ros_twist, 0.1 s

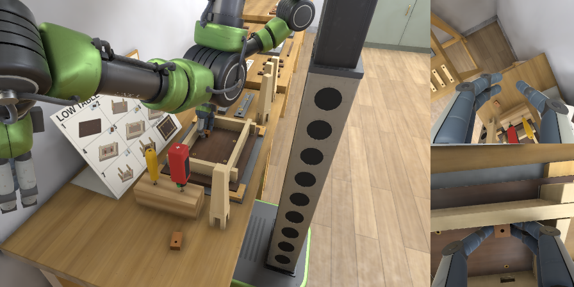R 263 -21 803, 0 -4 -100, 0 -100 4, 28, tips 0 -23 145, 12 22 147, -12 22 147. L 297 626 1115, 16 20 -97, 85 -53 3, 24, tips 0 32 145, 12 -8 146, -12 -8 146. Base. Camera -54 781 1413, 26 -75 -61, -94 -33 0

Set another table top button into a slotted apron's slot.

right_twist: {linear: {x: 0.000, y: 0.000, z: 0.000}, angular: {x: 0.00, y: 0.00, z: 0.00}}
right_gripper: {position: 0.032}
right_thumb: {thumb_x: 0.000, thumb_y: -0.010, thumb_z: 0.000}
right_index: {index_x: 0.000, index_y: 0.000, index_z: 0.000}
right_middle: {middle_x: 0.000, middle_y: 0.009, middle_z: 0.000}
left_twist: {linear: {x: 0.000, y: 0.000, z: 0.000}, angular: {x: 0.00, y: 0.00, z: 0.00}}
left_gripper: {position: 0.023}
left_thumb: {thumb_x: 0.000, thumb_y: 0.000, thumb_z: 0.000}
left_index: {index_x: 0.000, index_y: 0.000, index_z: 0.000}
left_middle: {middle_x: 0.000, middle_y: 0.000, middle_z: 0.000}
cmd_vel: {linear: {x: 0.000, y: 0.000}, angular: {z: 0.00}}
